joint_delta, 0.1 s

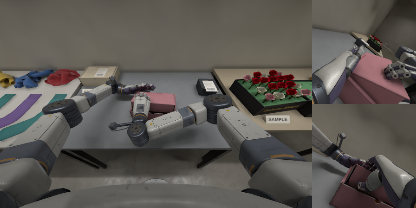R joints 69 6 -103 111 -14 -105 106, 506 93 119, 68 11 -72, 73 -7 68, 46, tips 15 17 125, 21 78 125, 4 78 125, -13 78 121, -28 79 109. L joints 66 25 -86 40 -15 79 148, 584 74 86, -69 -68 -25, -68 72 -9, 30, tips 55 -104 74, 27 -143 97, 4 -153 102, -18 -145 98, -40 -123 85. Torso joints 635. Base. Head 0 50. Camera 127 0 563, 65 0 -76, 0 -100 0

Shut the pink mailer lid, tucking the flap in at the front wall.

R494506531510542509487486t499503500i500498500m500497500r500499500l500500500 L500500500500500499500499t500500500i500500501m500501500r500501500l500500500 B500500500 E499500
